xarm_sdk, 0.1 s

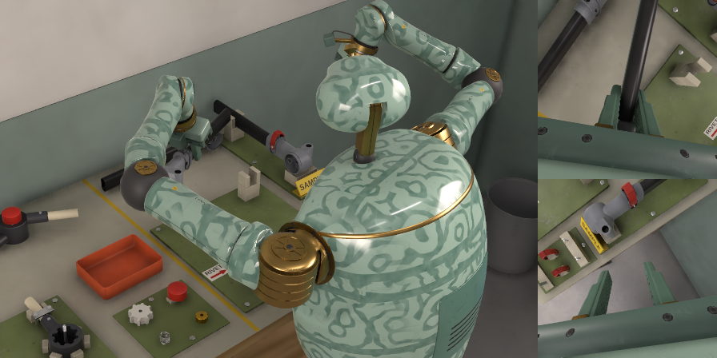R 434 -401 185, 18 28 -94, 86 -51 1, 45. L 598 -61 123, 10 -36 -93, -97 -26 -1, 19. Base. Camera -521 1155 1249, 48 -65 -59, -78 -62 5
right.set_servo_cartesian([433.7, -401.2, 185.0, 179.6, -19.5, 59.5])
right.set_gripper_position(344)
left.set_servo_cartesian([597.7, -60.9, 122.7, -179.6, -22.1, -75.0])
left.set_gripper_position(145)
base.move(0.0, 0.0, 0.0)

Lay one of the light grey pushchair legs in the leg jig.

right.set_servo_cartesian([433.5, -401.1, 185.1, 179.6, -19.5, 59.5])
left.set_servo_cartesian([571.4, -69.1, 129.1, -180.1, -22.4, -65.8])
left.set_gripper_position(0)
base.move(0.1, -0.2, 0.0)
